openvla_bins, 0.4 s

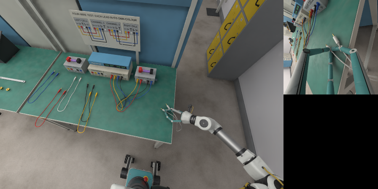R 192 132 925, -65 -14 75, 48 69 54, 7, tips 0 -10 199, 10 4 199, -9 4 198. Base. Camera 888, -1 -48 -88

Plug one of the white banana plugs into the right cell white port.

128 128 128 128 128 128 7 128 128 128 127 128 128 128 128 128 128 128 128
